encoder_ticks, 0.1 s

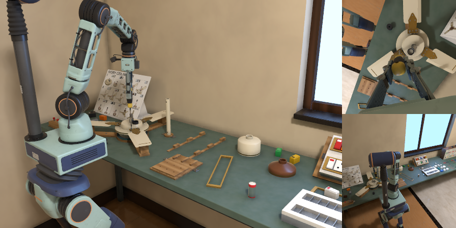R joints 54 17 77 112 -16 66 -101, 405 97 261, -3 3 -100, 76 66 0, 31. Torso joints 322. Base. Camera -651 -1167 689, 69 65 -31, 67 -74 -3
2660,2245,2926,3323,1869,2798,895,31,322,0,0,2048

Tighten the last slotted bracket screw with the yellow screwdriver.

2664,2325,2993,3311,1779,2841,672,22,322,0,0,2048
